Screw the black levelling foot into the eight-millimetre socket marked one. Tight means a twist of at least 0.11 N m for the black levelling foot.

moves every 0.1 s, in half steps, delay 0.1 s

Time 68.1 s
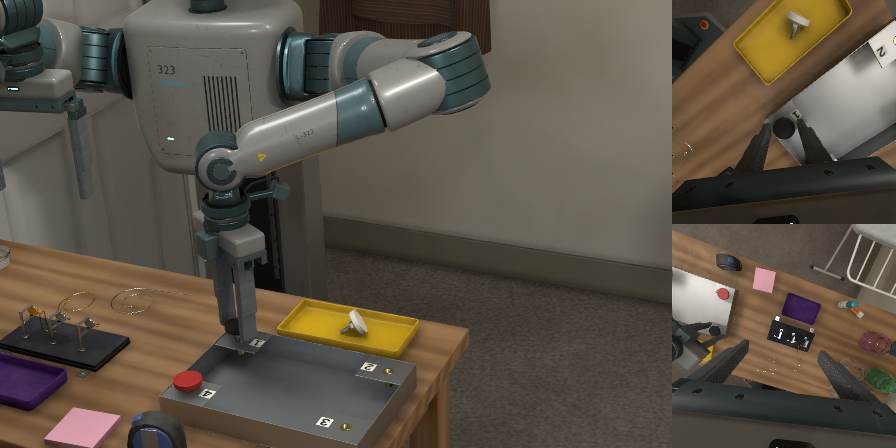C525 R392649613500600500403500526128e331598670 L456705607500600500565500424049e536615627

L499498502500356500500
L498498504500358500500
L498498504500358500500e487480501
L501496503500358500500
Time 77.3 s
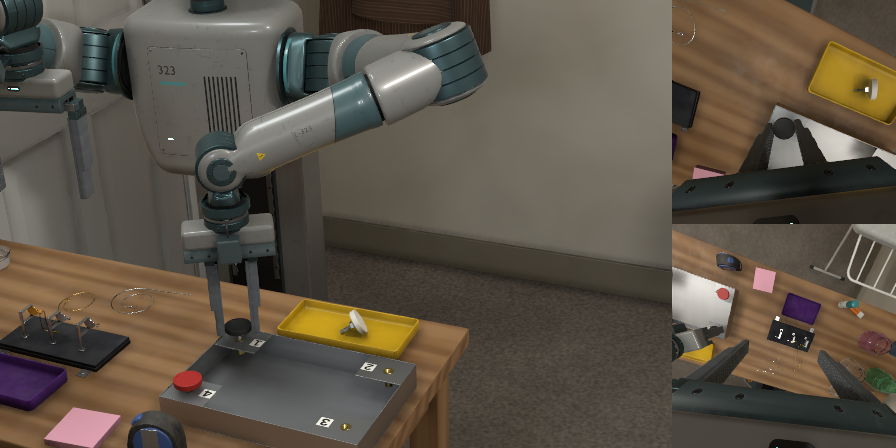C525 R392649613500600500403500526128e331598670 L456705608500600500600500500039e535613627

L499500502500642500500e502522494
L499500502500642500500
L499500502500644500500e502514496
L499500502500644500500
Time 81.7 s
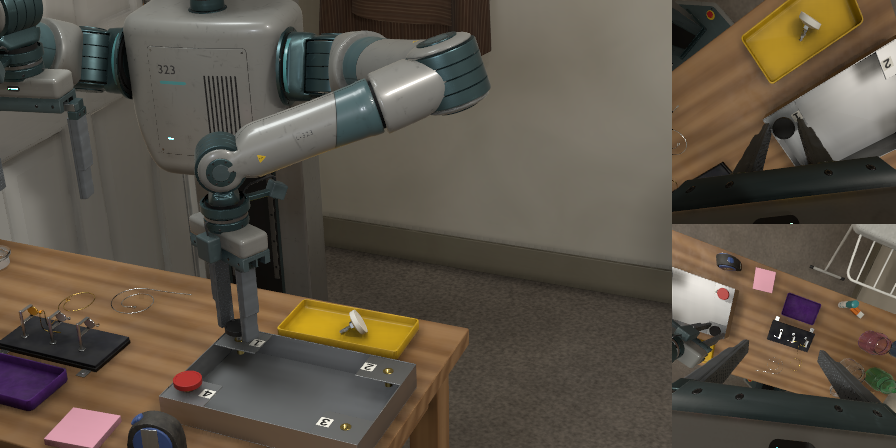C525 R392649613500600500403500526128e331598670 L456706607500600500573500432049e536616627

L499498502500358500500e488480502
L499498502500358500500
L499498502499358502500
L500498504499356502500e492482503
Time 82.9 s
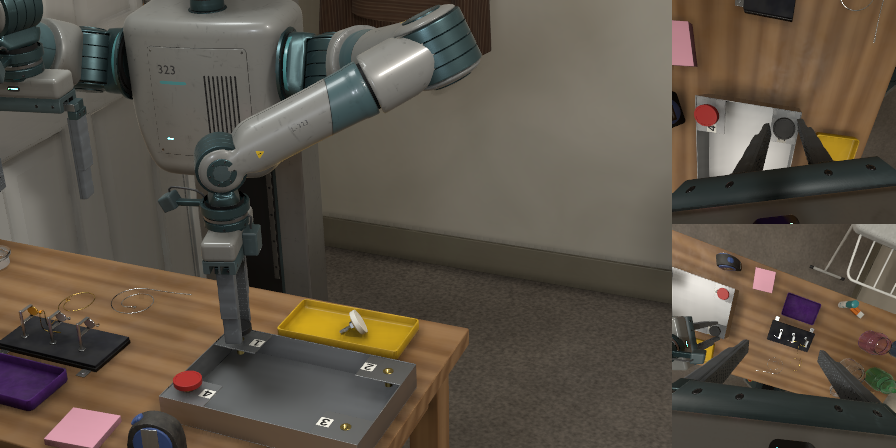C525 R392649613500600500403500526128e331598670 L456706607500600500512500599049e533607628

hold
hold
L501498503500546500488e501506498
L501498503500592500500
L501498503500628500500
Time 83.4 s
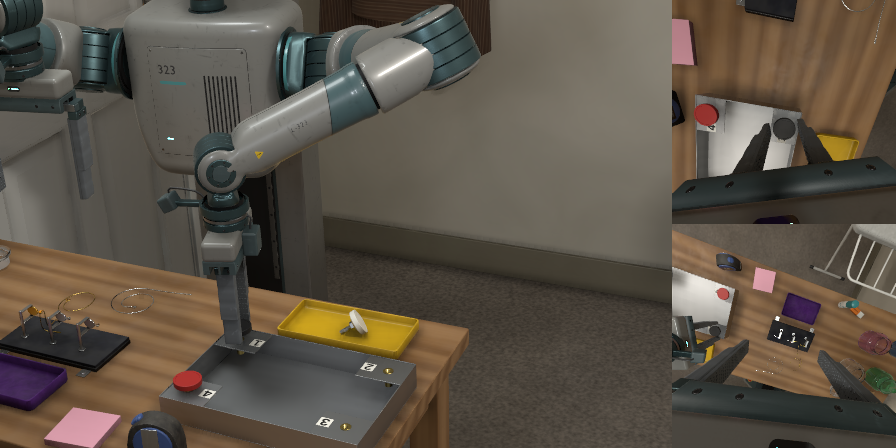C525 R392649613500600500403500526128e331598670 L456706607500600500517500599040e533607628

L499498502500640500500e507524494
L499498502500642500500
L499498502500644500500e502518494
L499498502500644500500
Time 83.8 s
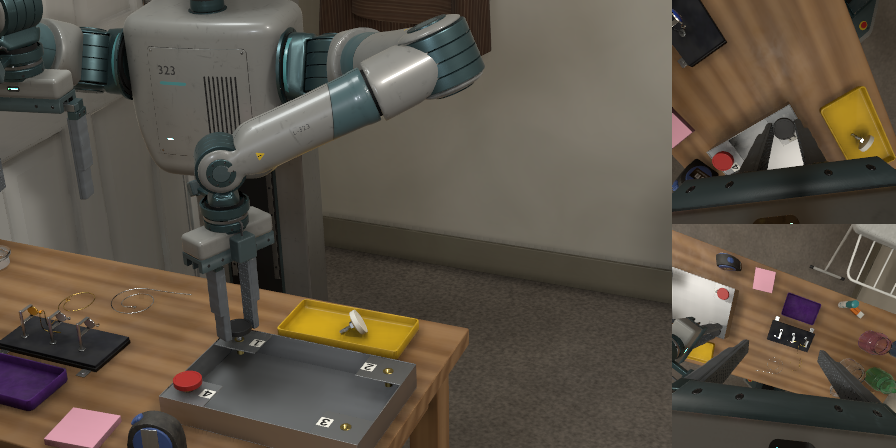C525 R392649613500600500403500526128e331598670 L456706608500600500580500559039e534610627

L499498502500644500500
L499498502500642500500e504520495
L499498502500642500500
L499498502500642500500
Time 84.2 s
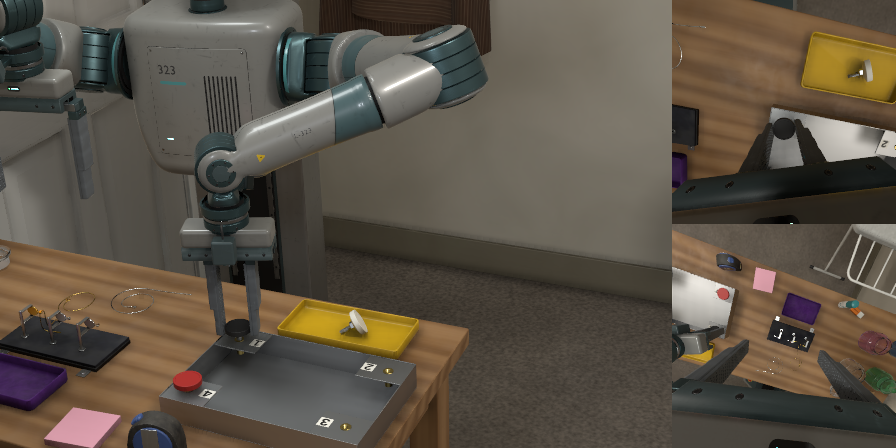C525 R392649613500600500403500526128e331598670 L456706608500600500598500480039e536614627

L499498502500644500500e504522495
L499498502500644500500
L499498502500644500500e502514496
L499498502500644500500
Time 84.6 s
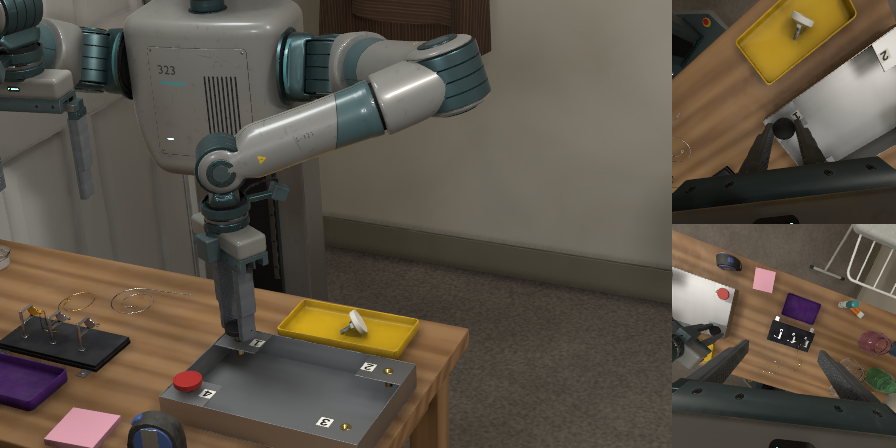C525 R392649613500600500403500526128e331598670 L456706607500600500551500414039e537617626

L499498502500644500500
L499498502500642500500e502516496
L498498504500642500500
L498498504500642500500
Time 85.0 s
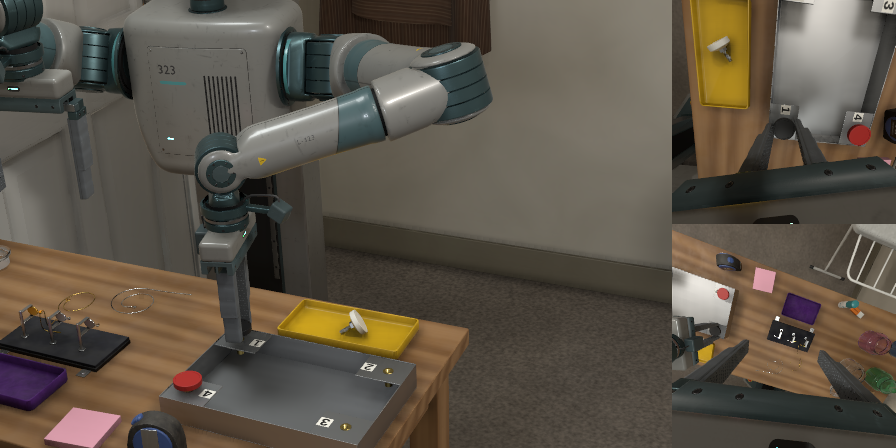C525 R392649613500600500403500526128e331598670 L456706607500600500471500404039e537620626

L498498504500644500500e499512497
L498498504500644500500
L498498504500644500500
L498498504500644500500e502518496
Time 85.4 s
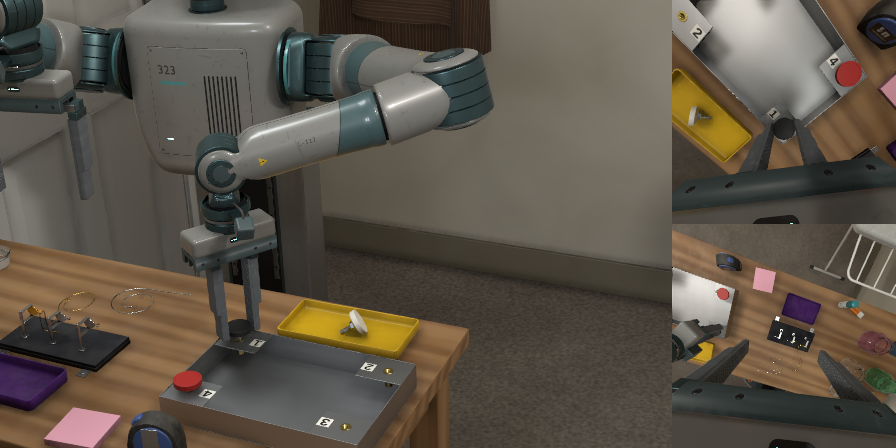C525 R392649613500600500403500526128e331598670 L456706607500600500410500457039e538621626

L498498504500644500500
L498498504500644500500e497510497
L498498504500642500500
L498498504500642500500
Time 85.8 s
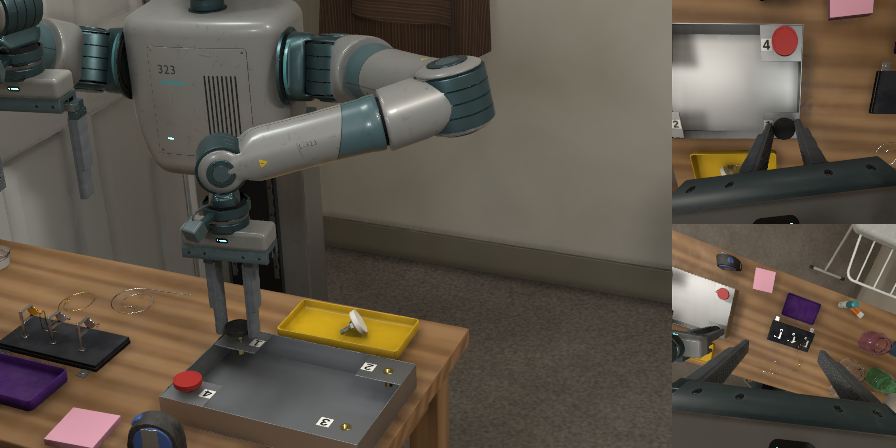C525 R392649613500600500403500526128e331598670 L456706607500600500408500539039e538624625

L498498504500636500500e499514497
L501498503500598500500
hold
hold
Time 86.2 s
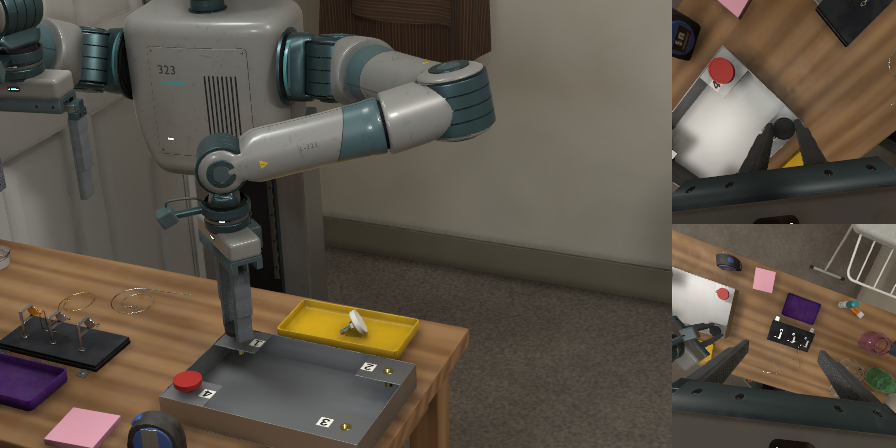C525 R392649613500600500403500526128e331598670 L456706607500600500460500592039e539625625

hold
hold
L499498502
L499498502498476499510
L499498502500432500500
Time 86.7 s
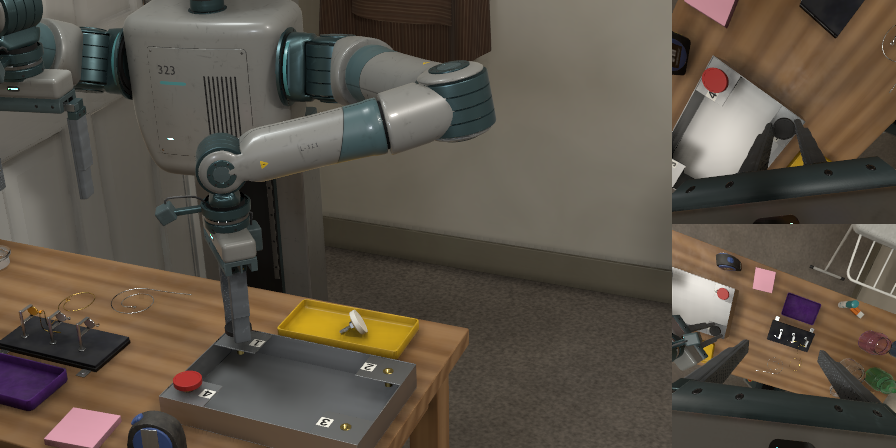C525 R392649613500600500403500526128e331598670 L456706607499600500467500594039e539626625

L499498502500390500500e492490499
L499498502500366500500
L499498502500360500500
L498496504500358500500e494488500
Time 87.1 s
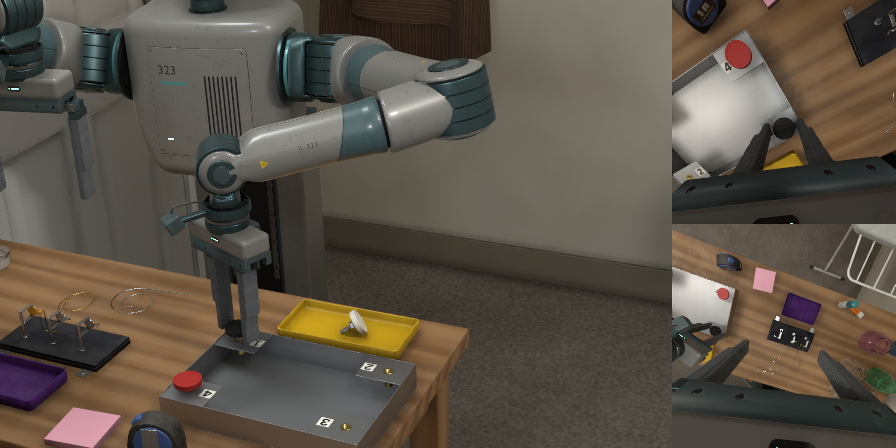C525 R392649613500600500403500526128e331598670 L456706607500600500425500567049e539624626

L498498504500358500500
L498498504500356500500
L499498502500356500500e492490499
L499498502500356500500
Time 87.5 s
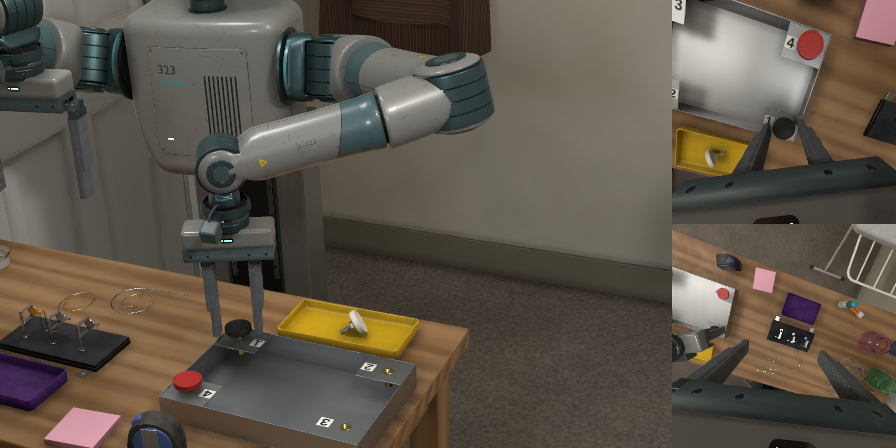C525 R392649613500600500403500526128e331598670 L456706608500600500400500490049e538623626

L499496502500358500500e489482500
L499496502500358500500
L499498502500358500500
L501498503500356500500e496490500
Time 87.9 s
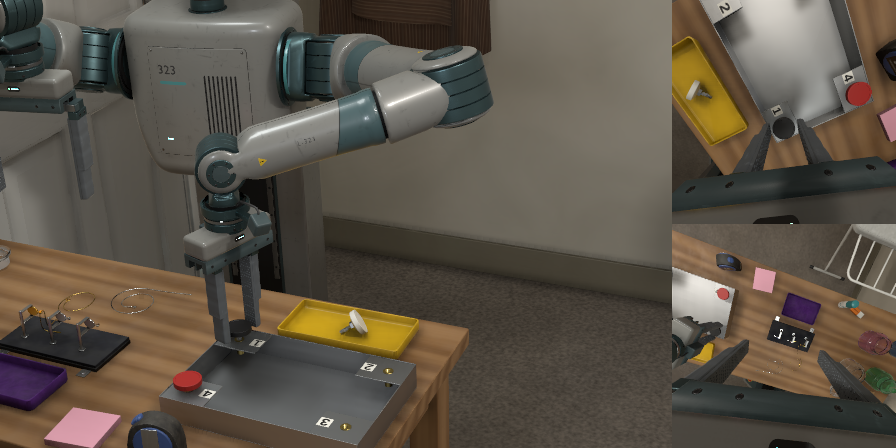C525 R392649613500600500403500526128e331598670 L456706607500600500440500420049e537620626

L499498502500356500500
L499496502500356500500e491484501
L499498502500358500500
L499498502500358500500e491484501
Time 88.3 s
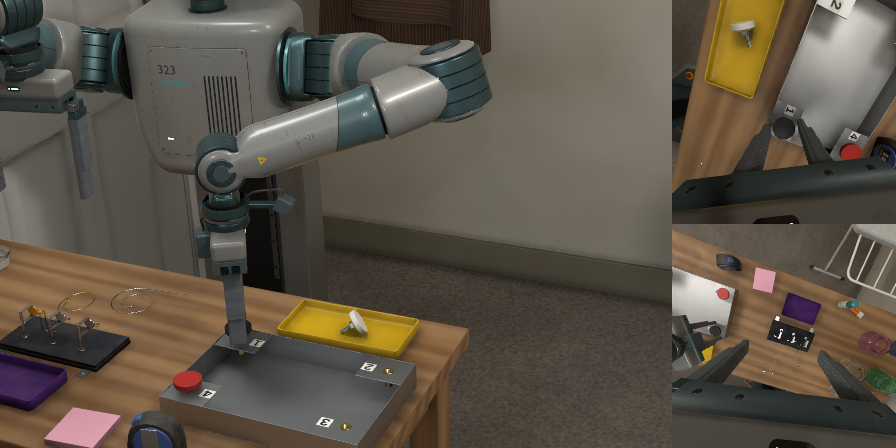C525 R392649613500600500403500526128e331598670 L456706607500600500520500402049e537618626

L501498503500358500500
L499498502500356500500e491482501
L498498504500356500500
L499498502500356500500
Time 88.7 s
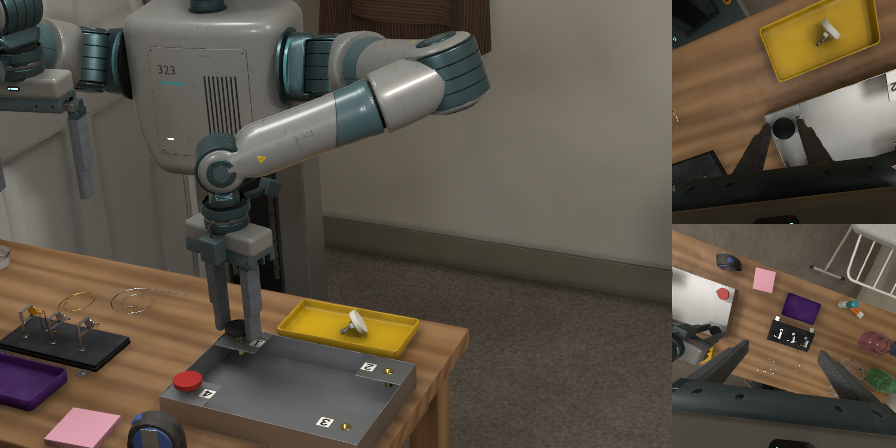C525 R392649613500600500403500526128e331598670 L456706607500600500586500448049e536615627

L499498502500358500500e491486501
L499498502499358502500
L499498502499358502500e488476504
L498496504500356500500
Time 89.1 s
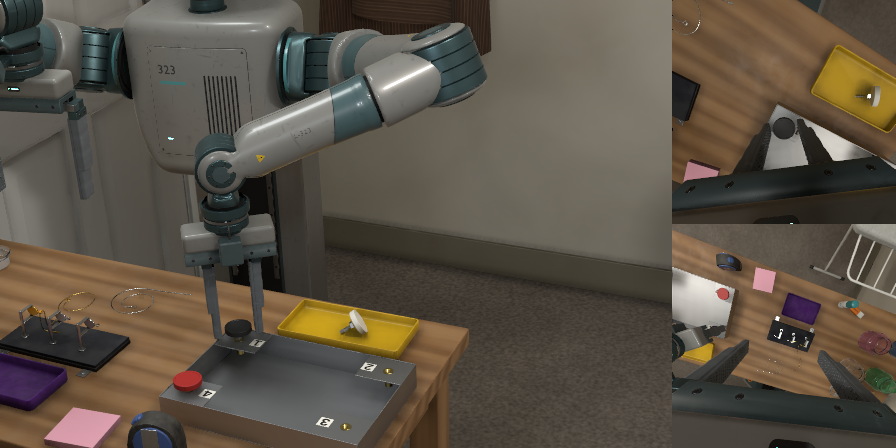C525 R392649613500600500403500526128e331598670 L456706607500600500596500529049e535612627

L499496502500356500500
L499498502500356500500e488482502
L499498502500382500500
L501498503500426500500
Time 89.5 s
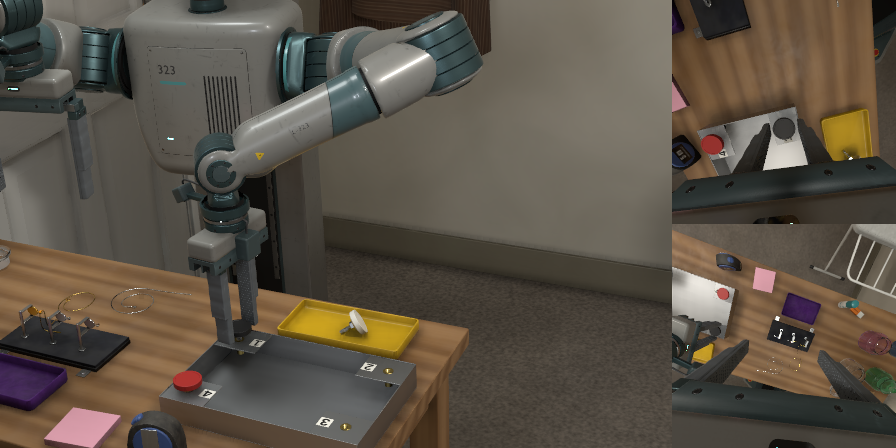C525 R392649613500600500403500526128e331598670 L456706607500600500543500590049e533608628

L501498503
hold
hold
hold
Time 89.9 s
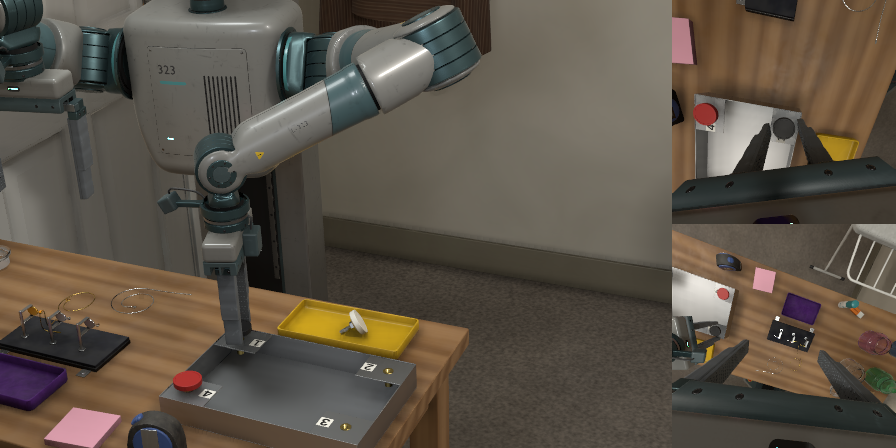C525 R392649613500600500403500526128e331598670 L456706607500600500512500599049e533607628

L499498502500548500488
L499498502500594500500e504516495
L499498502500630500500
L499498502500640500500
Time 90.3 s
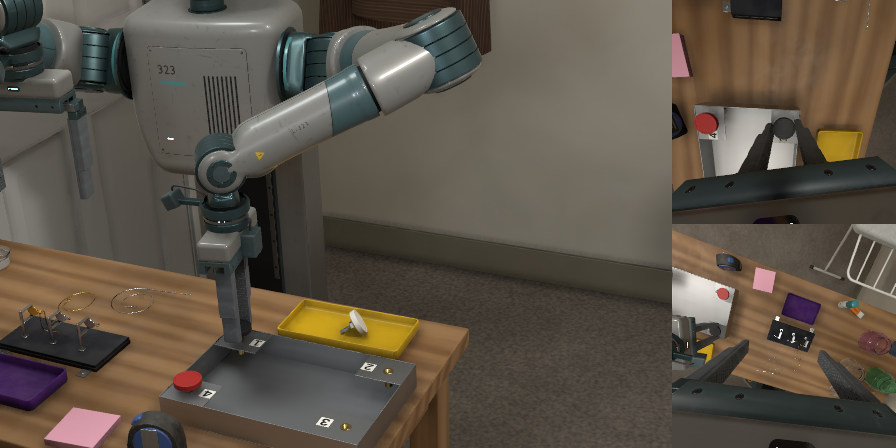C525 R392649613500600500403500526128e331598670 L456706607500600500533500595039e533608628

L499498502500642500500e507524494
L499498502500642500500
L499498502500644500500e504518495
L499498502500644500500
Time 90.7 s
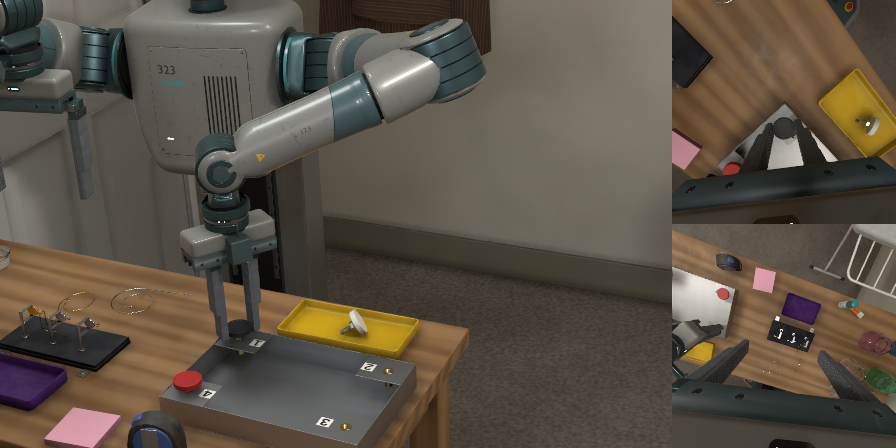C525 R392649613500600500403500526128e331598670 L456706607500600500591500541039e535612627

L499498502500644500500
L499498502500642500500e504522495
L499498502500642500500
L499498502500644500500e502516496
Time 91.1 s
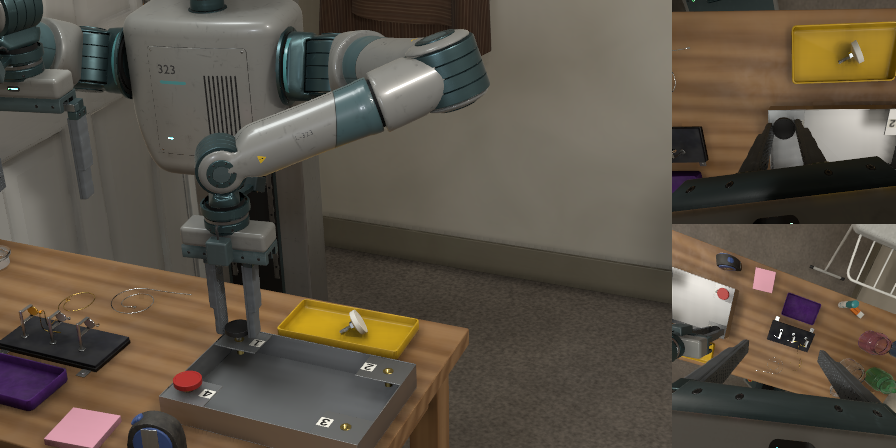C525 R392649613500600500403500526128e331598670 L456706607500600500592500460039e536615627

L499498502500644500500
L499498502500644500500e502516496
L499498502500642500500
L499498502500642500500e502516496
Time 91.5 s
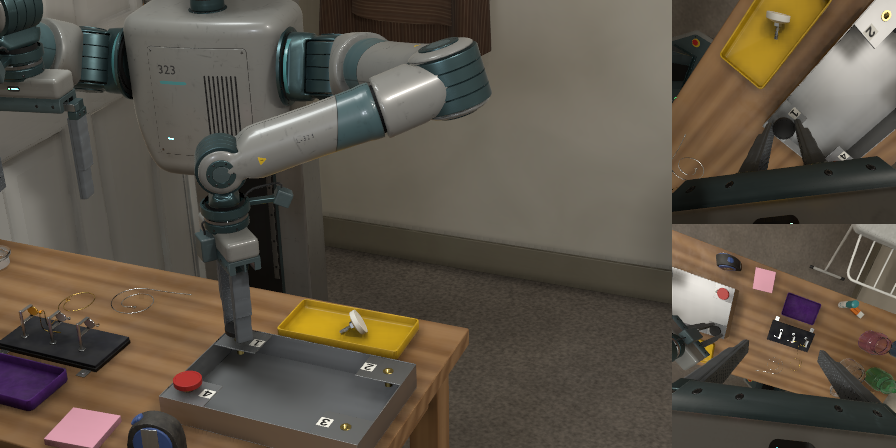C525 R392649613500600500403500526128e331598670 L456706607500600500531500405039e537618626

L499498502500644500500
L499498502500644500500e499510497
L499498502500644500500
L499498502500642500500
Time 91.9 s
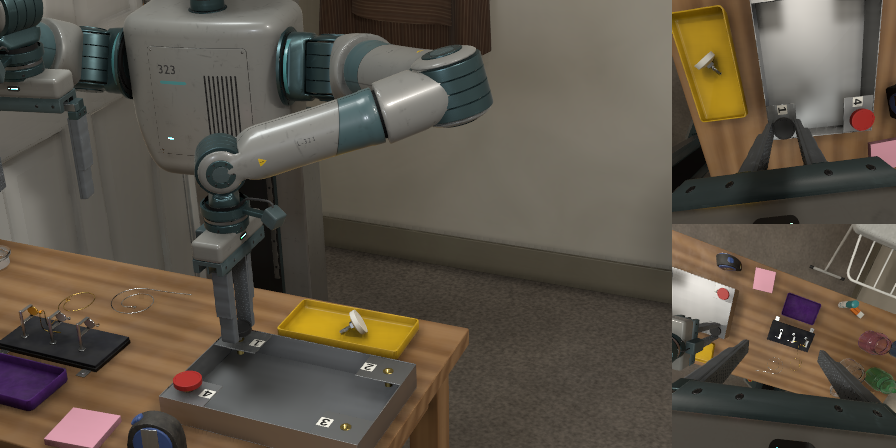C525 R392649613500600500403500526128e331598670 L456706607500600500451500413039e537620626

L499498502500642500500e503516497
L499498502500644500500
L499498502500644500500e499510497
L499498502500644500500
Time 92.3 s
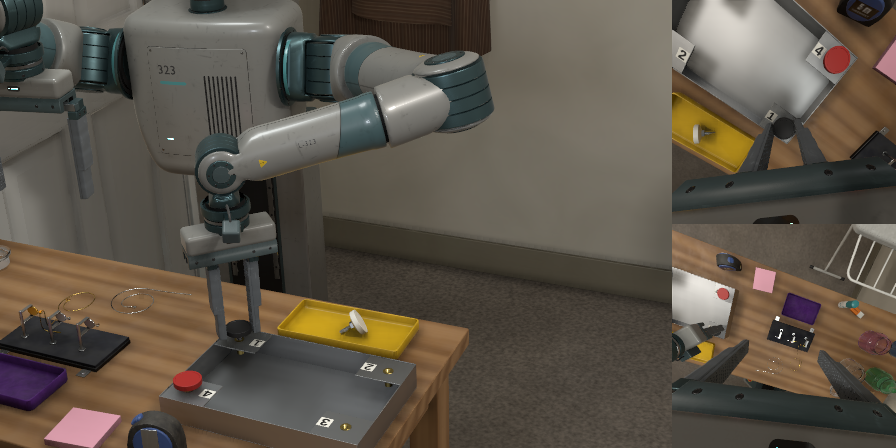C525 R392649613500600500403500526128e331598670 L456706607500600500403500477039e538622626

L499498502500642500500
L499498502500644500500e499510497
L499498502500644500500
L499498502498636499500
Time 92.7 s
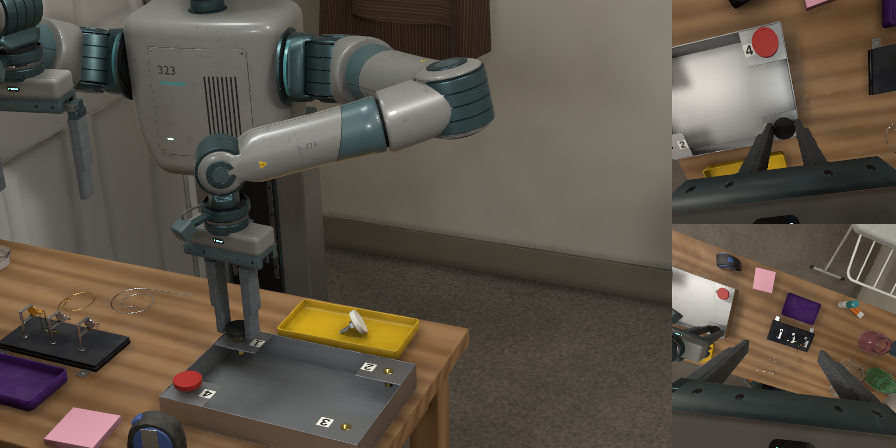C525 R392649613500600500403500526128e331598670 L456706607500600500418500557039e538625625

L499498502500596500500
L499498502500552500500
hold
hold
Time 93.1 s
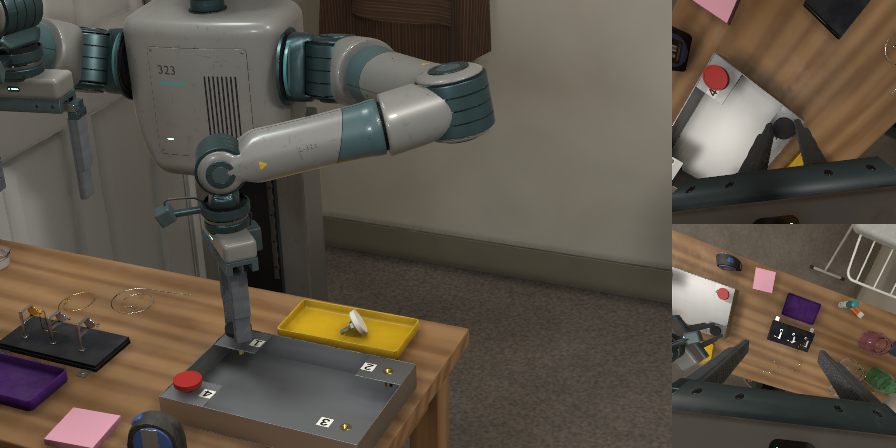C525 R392649613500600500403500526128e331598670 L456706607500600500466500594039e539626625

hold
hold
L499498502500454500510e498494499
L499498502500408500500
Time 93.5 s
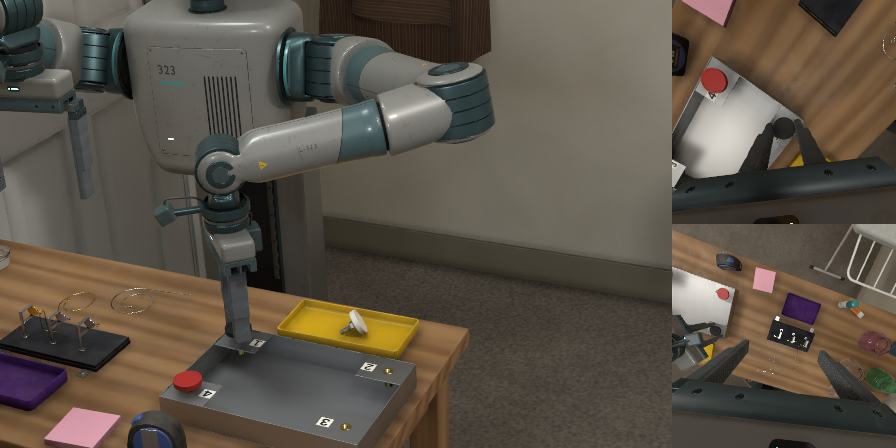C525 R392649613500600500403500526128e331598670 L456706607500600500468500595040e538626625

L499498502500370500500e496488500
L498498504500360500500
L498498504498358499500
L498498504498358499500e494486500
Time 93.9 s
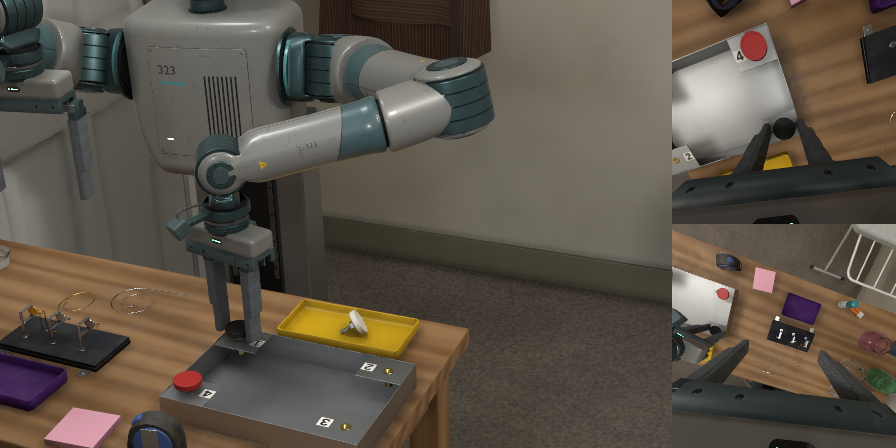C525 R392649613500600500403500526128e331598670 L456706607500600500414500551049e538624625

L499498502500356500500
L499498502499356502500
L499498502500356500500e496488500
L501498503500358500500
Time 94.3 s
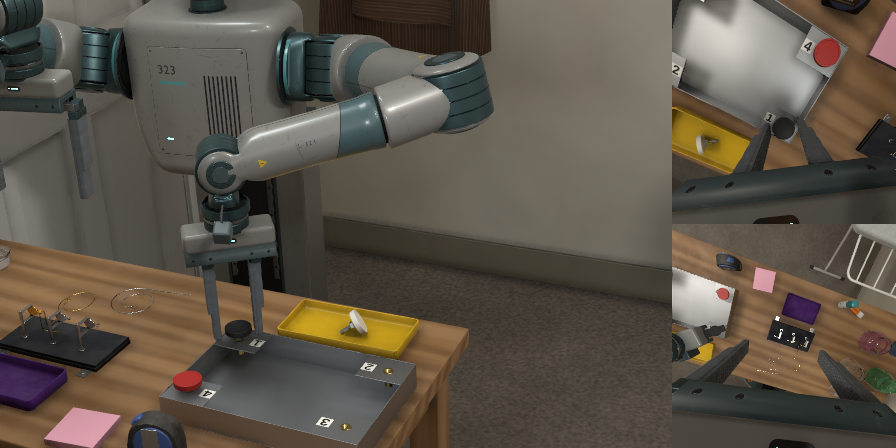C525 R392649613500600500403500526128e331598670 L456706607500600500405500470049e538623626

L499496502500358500500
L499498502500356500500e494488500
L499498502500356500500
L499498502500356500500
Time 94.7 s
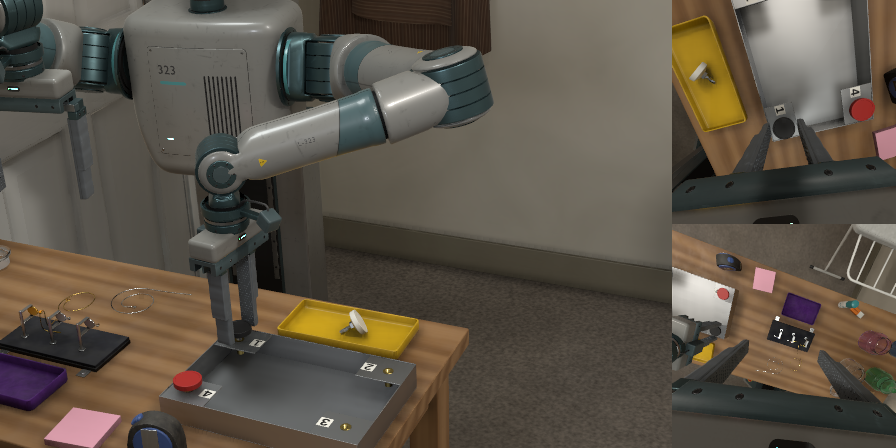C525 R392649613500600500403500526128e331598670 L456706607500600500458500409049e538620626

L499498502500358500500e491484501
L499498502500358500500
L499498502500356500500
L500496504500356500500e491486501
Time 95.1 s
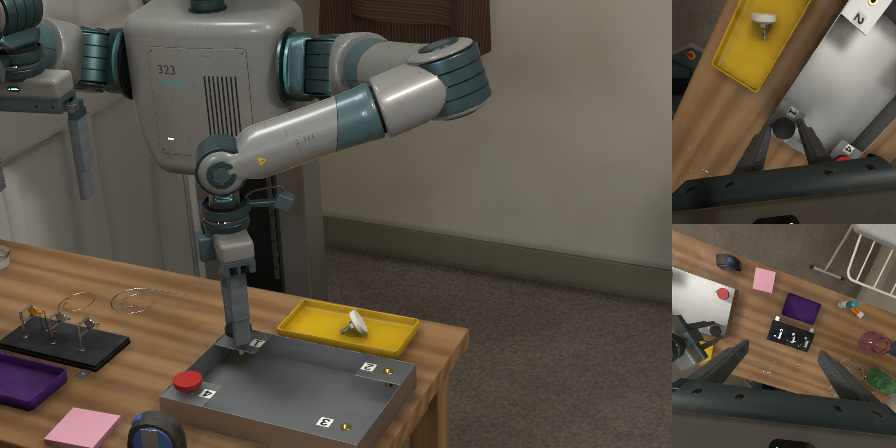C525 R392649613500600500403500526128e331598670 L456707607500600500539500408049e537618626

L501498503500356500500
L499498502500358500500
L499498502500358500500e491486501
L499498502500356500500
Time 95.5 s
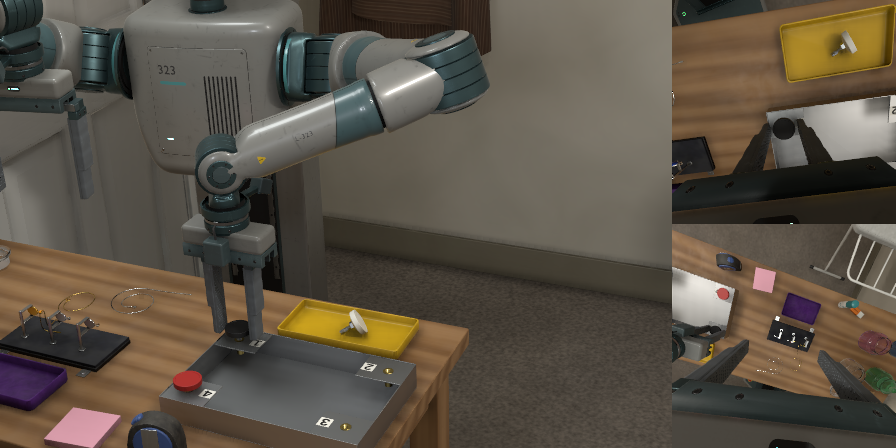C525 R392649613500600500403500526128e331598670 L456707607500600500594500467049e536615627

L499496502499356502500e490480502
L498498504499356502500
L498498504499358502500
L499498502500358500500e488482502
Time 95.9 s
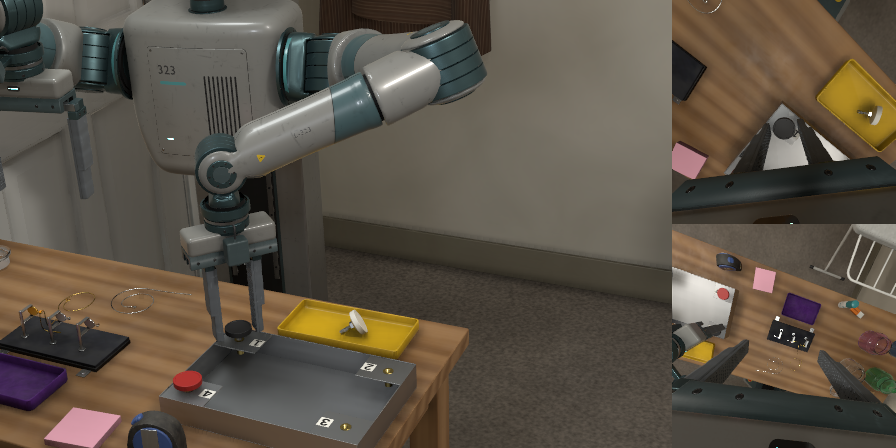C525 R392649613500600500403500526128e331598670 L456706607500600500588500548049e535612627

L499498502500356500500
L499498502500364500500e486478503
L499498502500402500500
hold
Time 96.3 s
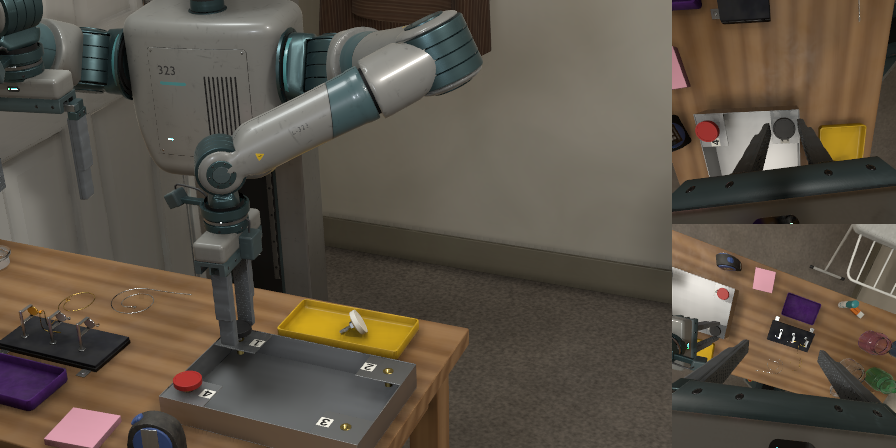C525 R392649613500600500403500526128e331598670 L456706607500600500526500597049e533609628

hold
hold
hold
L499496502500546500488
